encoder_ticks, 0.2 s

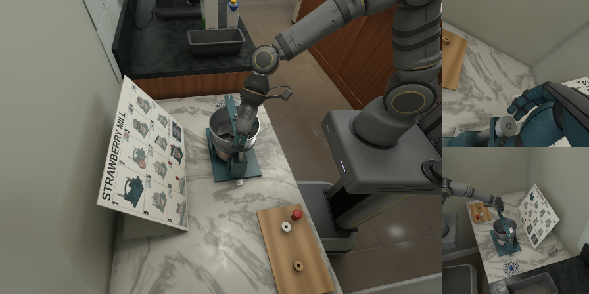R joints 32 25 35 106 30 39 -86, 491 84 195, 0 0 -100, 47 88 0, 33, tips 13 16 105, 20 62 106, 5 62 105. Torso joints 576. Base. Camera 566 455 666, -2 -60 -80, -100 0 3
2409,2336,2441,3258,2394,2493,1073,33,13,16,105,20,62,106,5,62,105,576,0,0,2048

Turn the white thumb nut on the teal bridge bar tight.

2375,2481,2450,3056,2251,2763,878,34,12,15,105,20,62,106,5,62,105,576,0,0,2048
